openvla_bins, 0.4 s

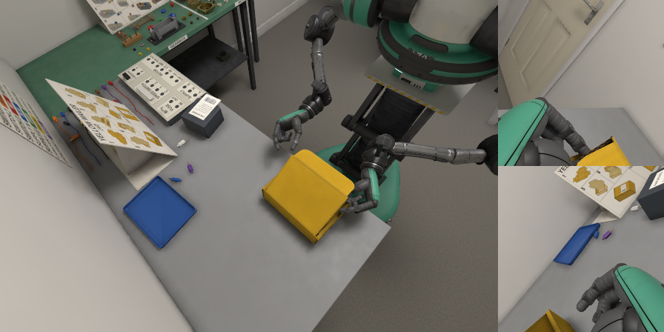R 117 -63 774, -13 96 -25, -96 -6 27, 19, tips 15 23 124, 15 71 126, 6 43 72, -10 40 66, -22 40 59. L 262 117 673, -85 51 12, -43 -80 42, 0, tips 15 -39 124, 17 -52 125, 7 -45 62, -10 -43 56, -22 -42 51. Base. Camera 1559, -12 -48 -87

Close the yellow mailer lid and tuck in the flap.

116 121 122 130 93 84 101 128 123 128 128 133 128 128 128 130 128 128 128 129 127 129 128 128 128 128 128 128 0 128 128 128 128 128 128 128 128 128 128 128 128 128 128 128 128 128 128
